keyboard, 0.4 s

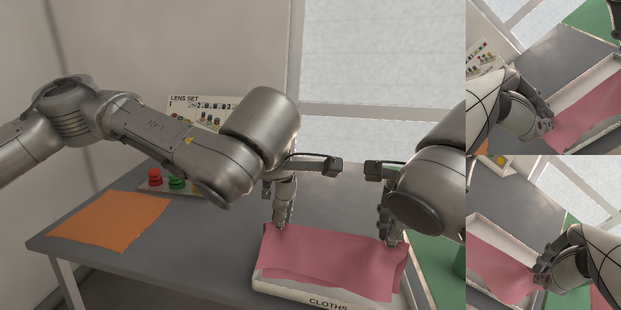R 253 302 348, 0 100 0, 31 0 95, 0, tips 17 43 134, 26 57 135, 7 57 135, -11 46 62. L 80 301 401, -1 100 0, -31 -1 -95, 0, tips 17 -41 134, 25 -55 135, 7 -56 134, -11 -45 62. Base. Camera 1338, -1 40 92, 100 2 0

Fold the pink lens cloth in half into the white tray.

R> d10 s6 L> d9 s7
